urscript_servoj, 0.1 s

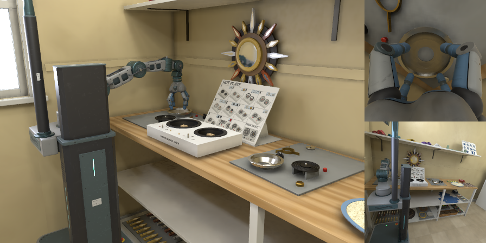R joints 78 10 62 34 0 80 -89, 111 -717 72, 0 -6 -100, 100 2 0, 100, tips 0 -59 157, 59 0 157, 0 59 158, -59 0 158. Torso joints 587. Base. Camera -1620 476 505, 79 -56 -25, -58 -82 -2
servoj([1.3668, 0.1720, 1.0895, 0.5917, 0.0004, 1.3966, -1.5586])
rq_move(97)
set_thumb([0.000, -0.059, 0.157])
set_index([0.059, 0.000, 0.157])
set_middle([0.000, 0.059, 0.158])
set_ring([-0.059, 0.000, 0.158])
set_torso([0.587])
set_base([0.000, 0.000, 0.0000])

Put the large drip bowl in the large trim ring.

servoj([1.3538, 0.1895, 1.1002, 0.6320, -0.0025, 1.3443, -1.5596])
rq_move(95)
set_thumb([0.000, -0.060, 0.157])
set_middle([0.000, 0.060, 0.158])
set_ring([-0.060, 0.000, 0.158])
set_base([0.000, 0.000, 0.0001])
